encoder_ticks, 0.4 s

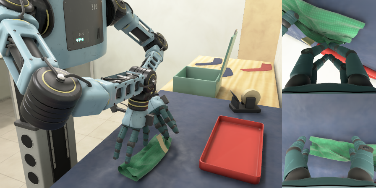R joints 59 31 -91 114 62 -93 -5, 317 -80 49, -8 -12 -99, 0 99 -12, 112, tips 19 -64 131, 19 64 131, -19 64 131, -19 -65 131. L joints 36 50 -90 127 -10 -57 21, 394 65 52, 67 -34 -66, 0 89 -45, 0, tips 19 6 129, 19 -7 131, -19 -5 132, -19 4 132. Torso joints 809. Base. Camera 623 -688 485, -39 85 -35, 91 42 1
2716,2398,1008,3347,2757,993,1993,112,19,-64,131,19,64,131,-19,64,131,-19,-65,131,2453,2620,1029,3489,1929,1403,2287,0,19,6,129,19,-7,131,-19,-5,132,-19,4,132,809,0,0,2048

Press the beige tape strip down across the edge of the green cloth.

2696,2353,973,3354,2729,954,2059,112,19,-64,131,19,64,131,-19,64,131,-19,-64,131,2454,2619,1029,3489,1930,1403,2286,0,18,-22,110,19,35,93,-19,38,90,-19,-41,88,809,0,0,2048
